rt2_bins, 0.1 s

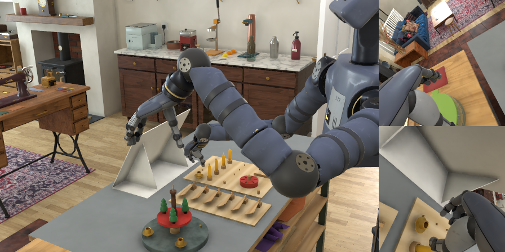R 518 -569 94, -28 -29 -91, 73 -69 -1, 28, tips 15 17 124, 15 77 126, 6 44 74, -10 40 66, -21 39 60. L 611 225 521, 0 0 -100, -94 34 0, 96, tips 15 12 123, 21 -106 124, 4 -106 125, -13 -107 122, -28 -104 102. Base. Camera 511 1236 930, 2 -94 -35, -100 -1 -3

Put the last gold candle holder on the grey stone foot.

0 128 124 122 128 128 128 179 128 128 128 128 128 128 128 128 128 128 128 128 128 128 128 128 128 128 128 128 128 0 128 128 128 128 128 128 128 128 128 128 128 128 128 128 128 128 128 128
